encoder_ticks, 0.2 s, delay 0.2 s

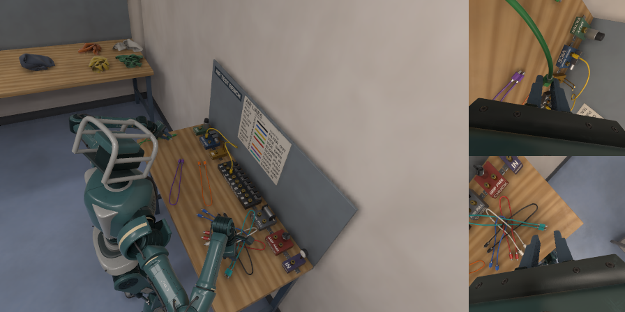R joints 135 89 -111 132 -90 103 -106, 337 -380 288, 26 -16 -95, -54 -84 0, 27. L joints 96 109 -108 119 -108 37 -68, 406 489 160, 70 -2 -72, 71 11 69, 16. Torso joints 463. Base. Camera -42 -755 1344, 44 56 -70, 85 -51 13
3588,3058,789,3554,1025,3222,840,27,3135,3289,823,3399,818,2464,1276,16,463,0,0,2048

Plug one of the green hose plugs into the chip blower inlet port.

3586,3059,788,3556,1023,3220,841,27,3121,3201,835,3463,673,2508,1232,0,464,0,0,2048
